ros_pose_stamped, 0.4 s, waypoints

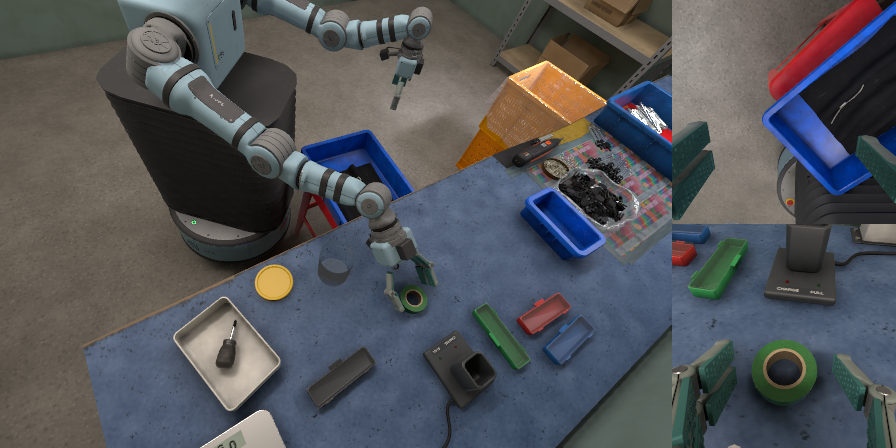R 688 -441 35, 63 -47 -62, -60 -80 1, 88. L 552 212 43, 0 0 -100, 0 -100 0, 120. Camera 494 -743 704, -2 53 -85, 96 23 13
right_pose: {position: {x: 0.6882, y: -0.4414, z: 0.0351}, orientation: {x: 0.855, y: -0.281, z: 0.413, w: 0.140}}
right_gripper: {position: 0.0876}
left_pose: {position: {x: 0.5522, y: 0.2120, z: 0.0430}, orientation: {x: -1.000, y: 0.000, z: 0.001, w: 0.000}}
left_gripper: {position: 0.1200}

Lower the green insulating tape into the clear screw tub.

right_pose: {position: {x: 0.6877, y: -0.4423, z: 0.0271}, orientation: {x: 0.853, y: -0.287, z: 0.414, w: 0.139}}
right_gripper: {position: 0.0476}
left_pose: {position: {x: 0.5524, y: 0.2119, z: 0.0426}, orientation: {x: -1.000, y: 0.000, z: 0.000, w: 0.000}}
